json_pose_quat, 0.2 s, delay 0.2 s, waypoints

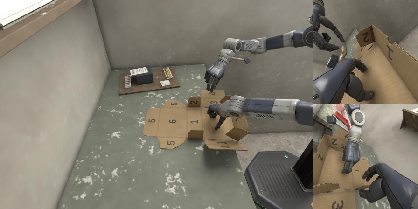R 564 -130 977, 25 10 -96, 59 77 24, 30, tips 15 25 125, 23 69 125, 6 69 125, -10 40 66, -22 39 60. L 569 11 868, 25 -2 -97, 0 100 -2, 63, tips 14 -9 124, 22 -87 125, 6 -88 125, -10 -41 64, -21 -39 58. Base. Camera 793 697 1575, 7 -77 -64, -100 -2 -9
{"right": {"position": [0.564, -0.130, 0.977], "rotation": [0.103, 0.326, 0.935, 0.091], "gripper": 0.030, "thumb": [0.015, 0.025, 0.125], "index": [0.023, 0.069, 0.125], "middle": [0.006, 0.069, 0.125], "ring": [-0.010, 0.040, 0.066], "little": [-0.022, 0.039, 0.060]}, "left": {"position": [0.569, 0.011, 0.868], "rotation": [0.124, 0.000, 0.992, -0.011], "gripper": 0.063, "thumb": [0.014, -0.009, 0.124], "index": [0.022, -0.087, 0.125], "middle": [0.006, -0.088, 0.125], "ring": [-0.010, -0.041, 0.064], "little": [-0.021, -0.039, 0.058]}, "base": [0.000, 0.000, 0.000]}

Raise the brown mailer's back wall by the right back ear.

{"right": {"position": [0.608, -0.131, 0.971], "rotation": [0.097, 0.185, 0.977, 0.047], "gripper": 0.022, "thumb": [0.015, 0.032, 0.123], "index": [0.023, 0.067, 0.125], "middle": [0.006, 0.067, 0.124], "little": [-0.021, 0.039, 0.059]}, "left": {"position": [0.568, 0.014, 0.857], "rotation": [0.120, 0.003, 0.993, 0.001], "gripper": 0.067, "thumb": [0.015, -0.007, 0.125], "index": [0.024, -0.089, 0.125], "ring": [-0.010, -0.041, 0.063]}}
